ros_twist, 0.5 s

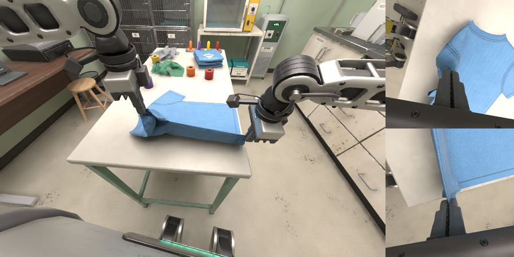R 390 -109 920, 17 2 -99, 98 11 17, 2. L 364 214 1001, 5 1 -100, 96 29 5, 2. Base. Head 11 49. Camera 117 15 1236, 65 13 -75, 20 -98 0

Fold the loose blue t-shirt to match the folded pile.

right_twist: {linear: {x: 0.050, y: 0.006, z: -0.005}, angular: {x: -0.06, y: 0.55, z: 0.00}}
right_gripper: {position: 0.000}
left_twist: {linear: {x: 0.100, y: 0.008, z: -0.014}, angular: {x: -0.03, y: 0.34, z: -0.08}}
left_gripper: {position: 0.002}
cmd_vel: {linear: {x: 0.000, y: 0.000}, angular: {z: 0.000}}
head: {pan: 0.00, tilt: 0.00}
